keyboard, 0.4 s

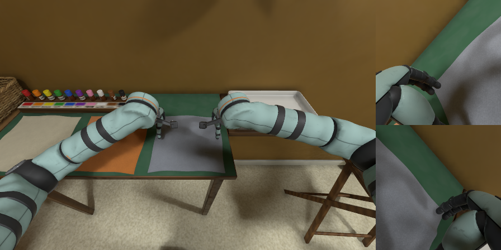R 104 432 360, 0 100 0, 0 0 100, 72, tips 12 -3 104, 18 81 106, 3 82 105. L -100 430 360, 0 100 0, 0 0 -100, 73, tips 12 4 105, 19 -82 106, 3 -82 105. Base. Head 0 34. Camera 470, 0 76 65, 100 0 0

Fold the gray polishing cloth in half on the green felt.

R> d1 f1 s28 x1 L> a1 f2 s25
